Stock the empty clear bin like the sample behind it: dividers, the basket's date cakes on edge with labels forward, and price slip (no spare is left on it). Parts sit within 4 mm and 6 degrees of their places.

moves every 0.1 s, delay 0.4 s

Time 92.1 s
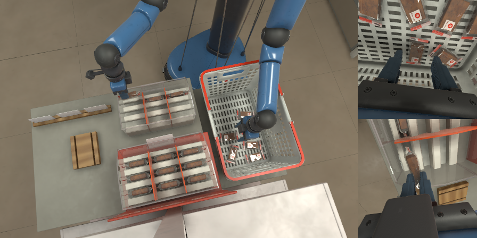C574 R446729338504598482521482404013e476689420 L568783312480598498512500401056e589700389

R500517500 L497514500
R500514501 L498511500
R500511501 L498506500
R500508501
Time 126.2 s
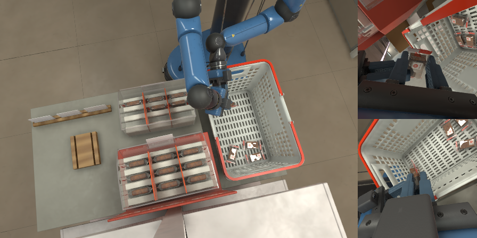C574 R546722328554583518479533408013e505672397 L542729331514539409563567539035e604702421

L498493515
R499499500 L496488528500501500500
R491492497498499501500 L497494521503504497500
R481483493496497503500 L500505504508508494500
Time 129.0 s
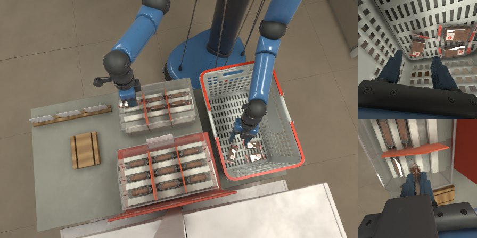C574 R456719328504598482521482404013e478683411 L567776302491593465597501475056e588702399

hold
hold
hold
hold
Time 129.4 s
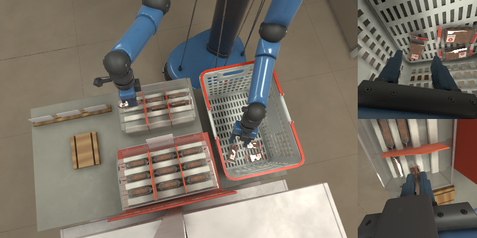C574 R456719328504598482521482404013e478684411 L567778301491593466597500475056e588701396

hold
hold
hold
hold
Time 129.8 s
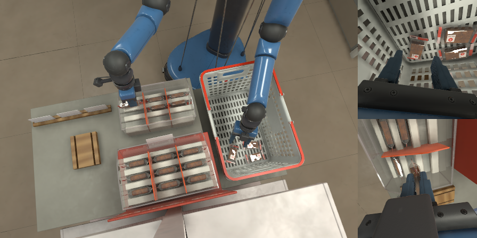C574 R456719328504598482521482404013e478684411 L567778301491593465597500475056e588701397

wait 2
R500513500 L499511496
R500528500 L498523492
R500536500 L497527489
R500536499 L497526490
R500531500 L498523492
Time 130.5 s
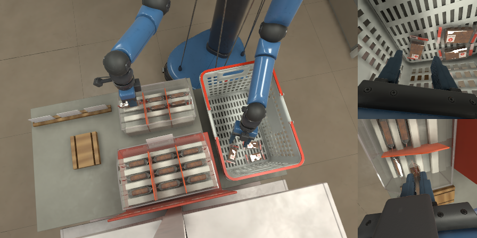C574 R456719328504598482521482404013e478684412 L567779301491593465597500475056e588701395

R500524501 L498518494
R500518501 L499513495
R500514501 L499510496
R500511501 L499506498
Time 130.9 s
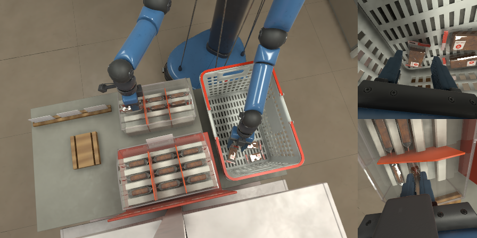C574 R456735328504598482521482404013e479686414 L565791297491593466597500475056e585698385

R500508501
R500503500
hold
hold
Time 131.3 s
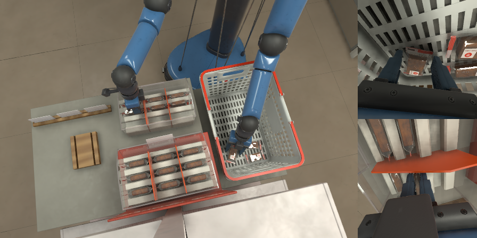C574 R456743328504598482521482404013e479686415 L565797294491593465597500475056e584695378

R500500500500501500510 L501500500500500500479
hold
R500500500500500500500
hold
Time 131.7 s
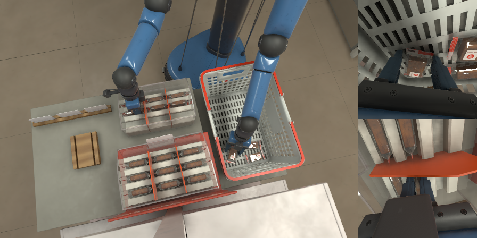C574 R456744328504598482521482404013e479686415 L565797294491593465597500475056e584695378

hold
hold
hold
hold
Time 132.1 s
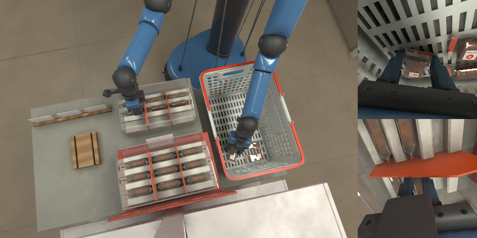C574 R456745328504598482520482404023e479686415 L565797294491593465597500475045e584695378

R500496501 L500485500
R500493502 L500471501499501499500
R500490503 L499466504497506497500
R500487503 L498468506495511494500
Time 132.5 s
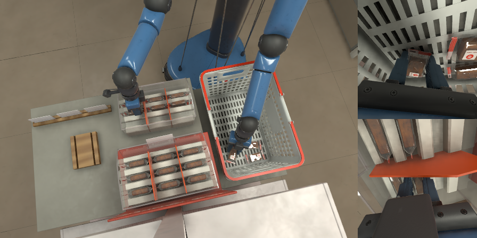C574 R456745328504598482520482404023e479686415 L565797294491593465597500475035e584695378

R499484503 L498473507493513492500
R500481503501500500513 L498477507492514492500
R503477503502502498500 L498480507493515492500
R507475502504503496500 L499481507494515492500
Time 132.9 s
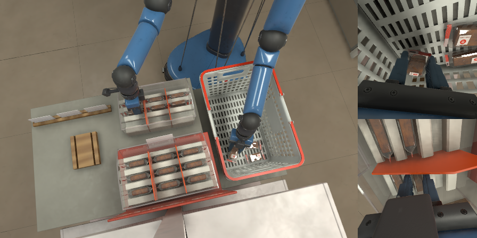C574 R456742329504598482520482404023e479686415 L565787295491593464596498471035e586699387

R511478500506504494500 L498482508494515492500
R515483498507505493500 L498482508494516493500
R517487497507505493500 L498482508494516493500
R519489496506504493500 L497482508494515493500
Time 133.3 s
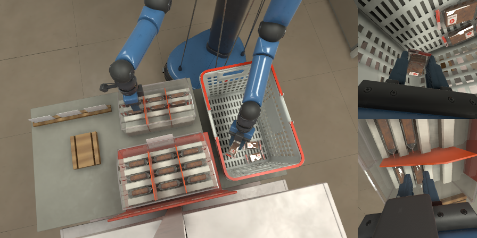C574 R456734330505598483519483403023e479686415 L564776298494590456586482453035e587702398

R522490495506504493500 L496483508495515493500
R524491495507505493500 L496483508495516493500
R525494495507505493500 L496483508495516493500
R526495494506504493500 L496484509495515493500
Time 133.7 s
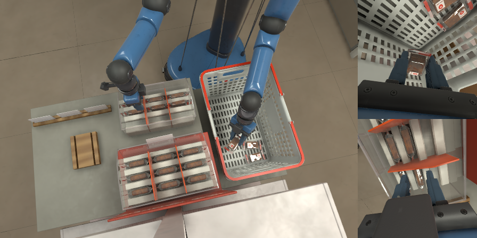C574 R462726330513599492511491401036e479682409 L563768302493586450570468436035e589703407

R528495494506504492500 L495484509495515493500
R529495495507505492500 L495485509495515492500
R529495495507504493500 L495485509495515492500
R529495496506504494500 L495485509495516492500
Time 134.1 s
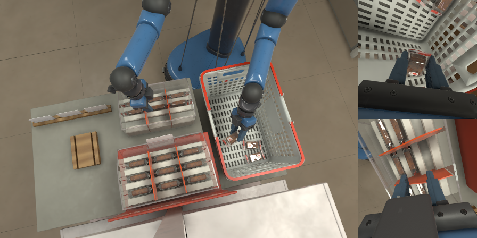C574 R474722327525597502502501400036e480676402 L561760306489583445546455423035e592703415

R530495497506505493500 L495485509494515492500
R530495498507505493500 L495486510494515493500
R529494499507504494500 L495485510494515492500
R529494499507504494500 L495485511494515492500
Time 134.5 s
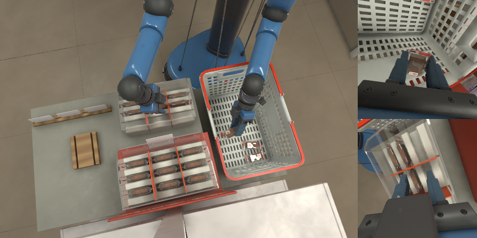C574 R485720325534594509497511401036e482672398 L559754309486580442524446420035e593703419

R528494499507504493500 L495485511493514492500
R528493500507504493500 L496485511493514492500
R527492501507504493500 L496484511493515492500
R527493502507504493500 L495483511493515493500
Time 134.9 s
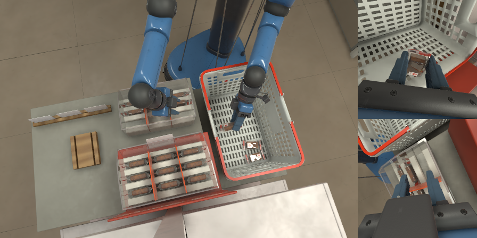C574 R499718324544588516492522403036e485668394 L557747313482577439498437422035e595703424

R527493502507504494500 L494483512493514493500
R527494503507504494500 L494483511493514493500
R527497504507503494500 L493482511492515493500
R525500504506503495500 L491481510492515494500
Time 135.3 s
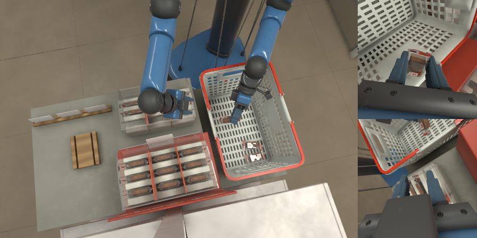C574 R511715325554581523489534407036e488664391 L555740318477573436473432432035e598702430

R520505504503502497500 L489481510493514495500
R515510505501501498500 L488481509493513495500
R511511505 L488484508494511496500
R508510505500500500500 L489487506496508497500
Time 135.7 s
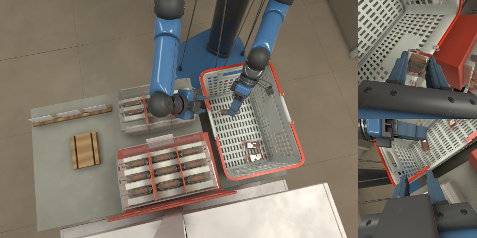C574 R523713326562573528487545412036e492661389 L552733323471569433451429449035e601700435

R505505502 L493493503498505498500
R502501500
R500500500 L500500500500500501500
hold
